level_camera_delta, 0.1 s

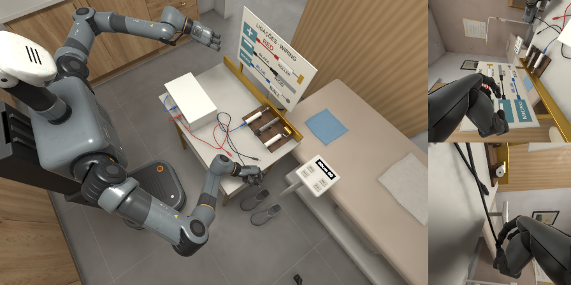R 205 991 220, 46 65 -61, 87 -19 46, 0, tips 17 34 107, 25 57 109, 6 45 63, -14 43 56. L 10 709 800, 62 67 40, -68 21 71, 14, tips 18 -25 107, 26 -67 109, 6 -43 75, -13 -40 67. Base. Camera 1827, 0 92 40, 100 0 0

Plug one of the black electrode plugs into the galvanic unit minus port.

R503499465t502506497i500493496m500500500r500500500 L500500500500500500501t500500500i501500500m500500499r500500500
